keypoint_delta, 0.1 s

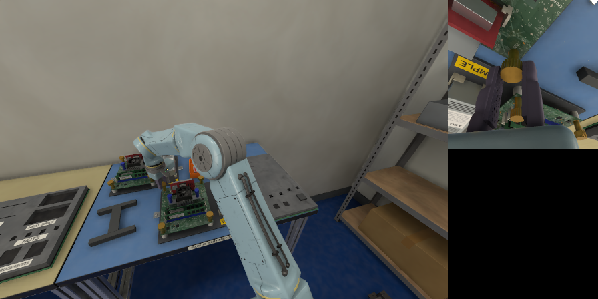R -261 479 489, 0 100 0, -44 0 -90, 21. Camera 526, 0 53 85, 100 0 0

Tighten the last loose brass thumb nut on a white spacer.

R498501502496500477504500523
